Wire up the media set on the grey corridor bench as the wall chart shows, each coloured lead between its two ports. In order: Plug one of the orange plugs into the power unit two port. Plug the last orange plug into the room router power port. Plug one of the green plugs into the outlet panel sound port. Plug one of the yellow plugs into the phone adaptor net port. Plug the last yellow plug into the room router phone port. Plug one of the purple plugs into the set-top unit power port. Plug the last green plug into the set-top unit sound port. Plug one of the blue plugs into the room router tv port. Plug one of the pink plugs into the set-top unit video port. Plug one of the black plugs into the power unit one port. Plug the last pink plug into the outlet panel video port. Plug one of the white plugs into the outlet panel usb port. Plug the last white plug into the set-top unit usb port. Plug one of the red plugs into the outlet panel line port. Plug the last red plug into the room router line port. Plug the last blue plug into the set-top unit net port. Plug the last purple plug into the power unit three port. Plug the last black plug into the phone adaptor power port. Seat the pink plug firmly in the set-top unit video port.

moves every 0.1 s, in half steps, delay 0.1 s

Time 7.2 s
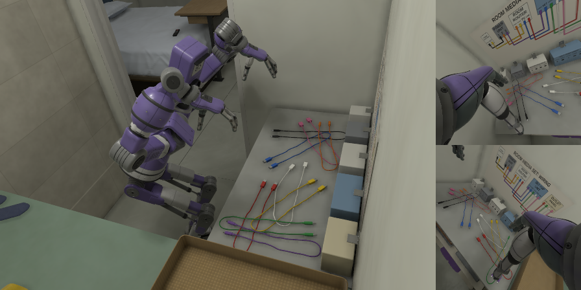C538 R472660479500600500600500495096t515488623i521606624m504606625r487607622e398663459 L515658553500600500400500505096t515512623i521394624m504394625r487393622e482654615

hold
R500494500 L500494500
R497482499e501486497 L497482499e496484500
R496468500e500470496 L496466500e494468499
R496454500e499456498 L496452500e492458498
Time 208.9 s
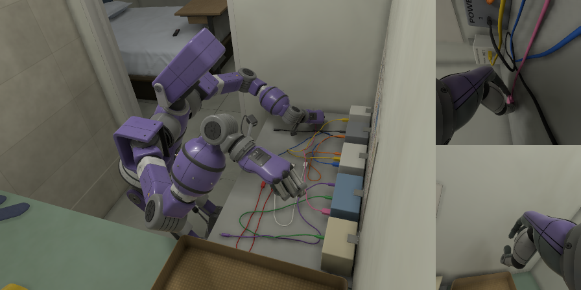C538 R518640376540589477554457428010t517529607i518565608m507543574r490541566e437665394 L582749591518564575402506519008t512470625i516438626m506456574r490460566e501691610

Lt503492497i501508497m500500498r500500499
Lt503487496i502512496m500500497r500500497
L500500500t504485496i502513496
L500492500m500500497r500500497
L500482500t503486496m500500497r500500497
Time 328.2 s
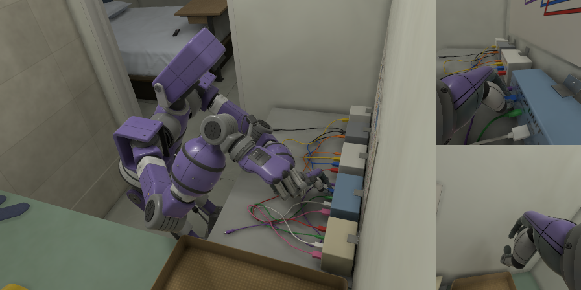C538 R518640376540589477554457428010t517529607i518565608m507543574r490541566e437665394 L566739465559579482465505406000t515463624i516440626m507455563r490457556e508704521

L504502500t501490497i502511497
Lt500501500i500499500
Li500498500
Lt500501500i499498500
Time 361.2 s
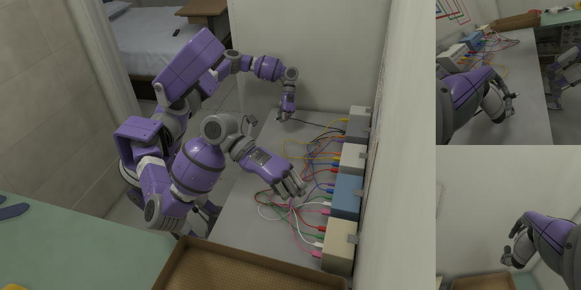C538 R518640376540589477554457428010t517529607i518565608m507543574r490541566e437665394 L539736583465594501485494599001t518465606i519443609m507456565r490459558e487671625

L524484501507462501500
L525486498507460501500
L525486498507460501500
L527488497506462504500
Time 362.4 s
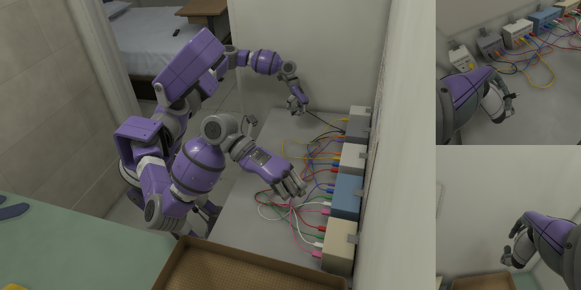C538 R518640376540589477554457428010t517529607i518565608m507543574r490541566e437665394 L555730581463592483418477553000t518465606i519443609m507456565r490459558e485667626

L527500493503462507500
L527500493502462506500
L527500493502460506500
L527500493503462507500
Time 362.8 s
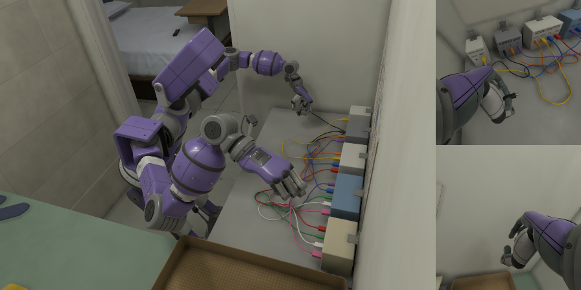C538 R518640376540589477554457428010t517529607i518565608m507543574r490541566e437665394 L560729579465590476409473531000t518465606i519443609m507456565r490459558e487669625

L527502493501462508500
L527502493501462506500
L527502491501460506500
L527502491501460506500e517512488
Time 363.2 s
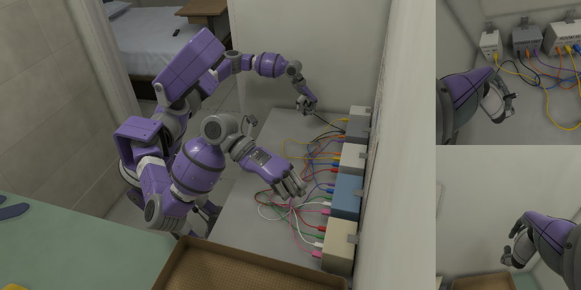C538 R518640376540589477554457428010t517529607i518565608m507543574r490541566e437665394 L567730577468589467406467502000t518465606i519443609m507456565r490459558e490674623

L527502491499460509500i500505497r500499500e519508488
L527502491499462507500t501496498m500499500r500499499e520514485
L525502492499462507500e518514486
L523504492499460507500t501497499i501504498e519516483
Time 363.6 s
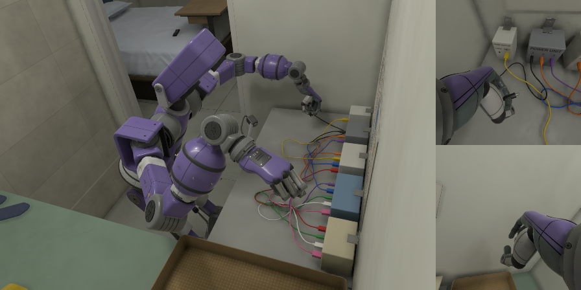C538 R518640376540589477554457428010t517529607i518565608m507543574r490541566e437665394 L572730575474587458411462476001t518465606i518443608m507456565r490458557e494676620

L525502492499460507500e519516483
L525504492496460506500r500500501
L527504491496462506500t501496498
L527502491496462506500
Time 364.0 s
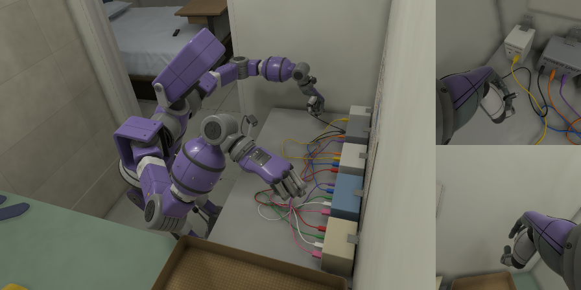C538 R518641376540589477554457428010t517529607i518565608m507543574r490541566e437665394 L577730573481585451421457456001t518465606i519443608m507455565r490458557e497679618

L524502490496462506500
L522504491496462506500
L525502492495460504500
L524502490495460504500t500497499r500500499
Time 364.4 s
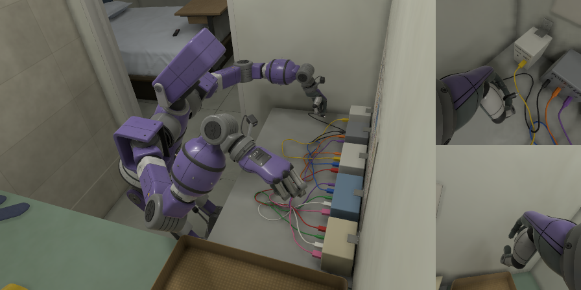C538 R518640376540589477554457428010t517529607i518565608m507543574r490541566e437665394 L583731571494582444441451436001t519465606i519443608m507455565r490458558e502682612

L524504490495460504500
L524504490493462503500t501496498i501505497m500500499
L522502491494464502500t500497499i500504498
L515502494496478502500
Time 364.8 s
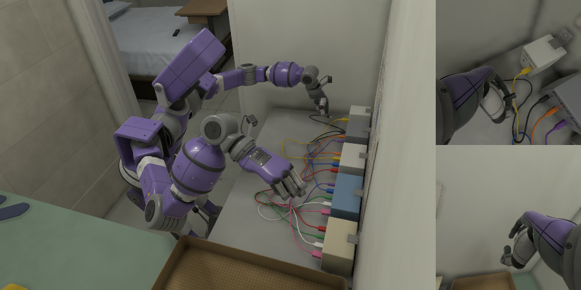C538 R518640376540589477554457428010t517529607i518565608m507543574r490541566e437665394 L588731569506580440459448425001t518465606i519443608m507455565r490458557e505684609

Lm500500501r500500501
L500500500500498500500
hold
L500500500
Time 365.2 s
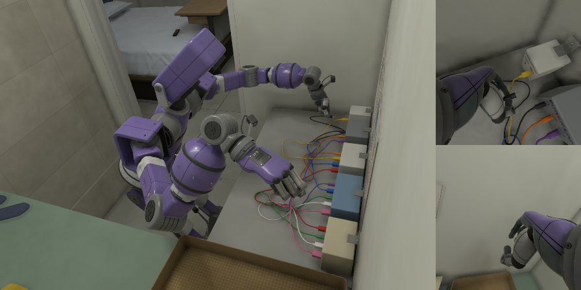C538 R518640376540589477554457428010t517529607i518565608m507543574r490541566e437665394 L590732568512579440468446422001t518465607i518443608m507455565r490458558e507685607

hold
B500505500
B500513500
B500522501
B500527501
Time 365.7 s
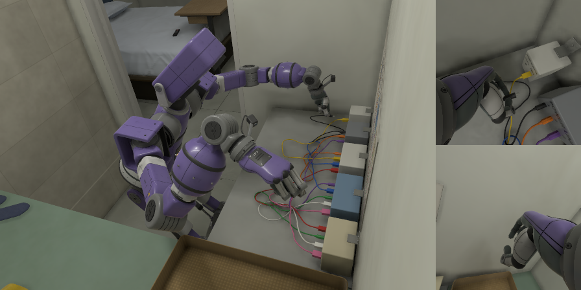C538 R519641378540589477554457428010t517529607i518565608m507543574r490541566e439665398 L591731571512579440468446422001t518465607i518443608m507455565r490458558e508685611

B500529501
B500527501
B500522501
B500514500
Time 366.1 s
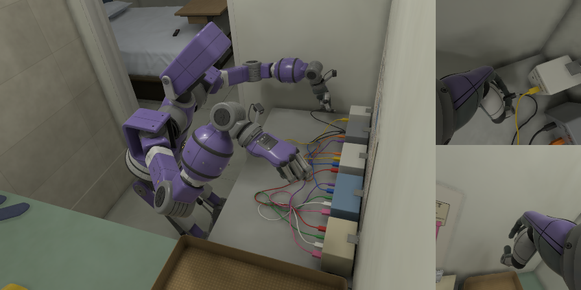C538 R524640390540589477555457428010t517529607i518565608m507543574r490541566e444665408 L596732583512579440468446422001t518465607i518443608m507455565r490458558e512685622

hold
hold
hold
hold
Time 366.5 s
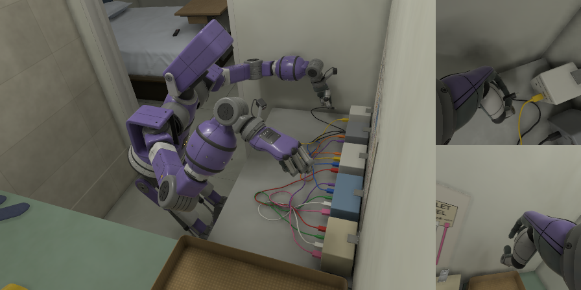C538 R525640392540589477555457428010t517529607i518565608m507543574r490541566e444665410 L597731584512579440468446422001t518465607i518443608m507455565r490458558e513685623

hold
hold
hold
L517520499
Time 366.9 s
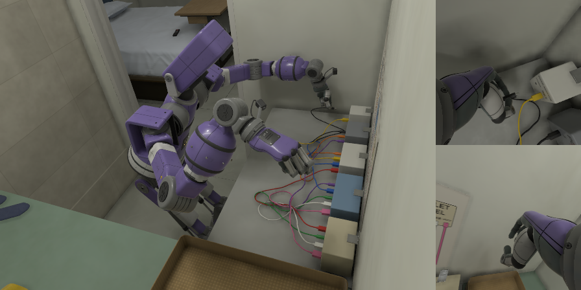C538 R525640392540589477555457428010t517529607i518565608m507543574r490541566e444665410 L597732584512579440468446422001t518465607i518443608m507455565r490458558e513685623

L536542498
L549550492t501496498
L553540486t501495498i501505497m500500499r500500499
L546526485t501494497r500499499
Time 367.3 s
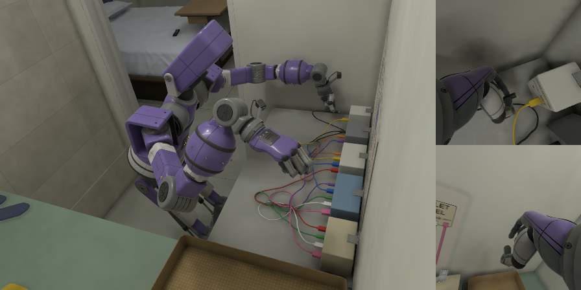C538 R525640392540589477555457428010t517529607i518565608m507543574r490541566e444665410 L604739583512579440468446422001t518465606i518443608m507455565r490458558e519689613

L536514487i501506496m500500498r500499498
L519506494t500493497i501507496
Lt500494497
Lt500497498i501504498
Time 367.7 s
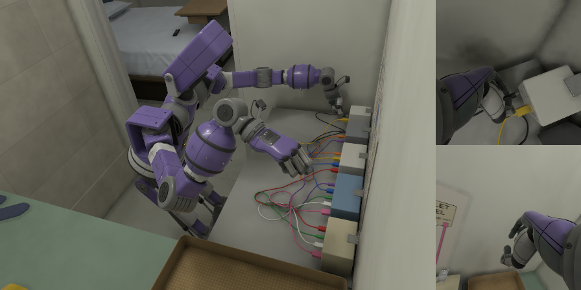C538 R525640392540589477555457428010t517529607i518565608m507543574r490541566e444665410 L610742581512579440468446422000t518465606i519444608m507455563r490457556e522689607

Lt500497499m500500501r500500501
hold
Lm500500502r500501501
L502500499i500503498r500501501
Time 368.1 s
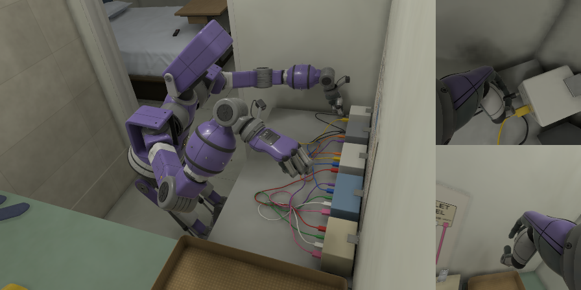C538 R525640392540589477555457428010t517529607i518565608m507543574r490541566e444665410 L610742581512579440468446422001t518466606i519444608m507455564r490457557e522689607

L504500498
L507500495
L507500495
L507500495
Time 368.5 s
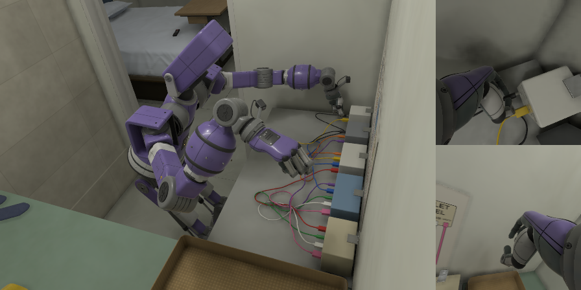C538 R525640392540589477555457428010t517529607i518565608m507543574r490541566e444665410 L611742581512579440468446422001t518465606i518443608m507455565r490458558e523689605

L506500498
L506498498
hold
L504500498t501496498
